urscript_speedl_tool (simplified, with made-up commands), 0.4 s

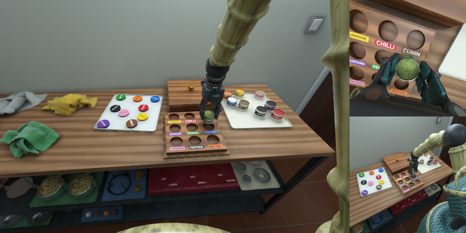R 159 466 552, 1 100 0, 100 -1 7, 51. Base. Head 1 41. Camera 1382, 0 66 75, 100 0 0

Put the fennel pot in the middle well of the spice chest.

speedl(in_tool([-0.035, -0.164, 0.017, 0.00, 0.00, 0.00]), a=5)
rq_move(160)
set_base([0.000, 0.000, 0.000])
set_head([0.00, 0.00])
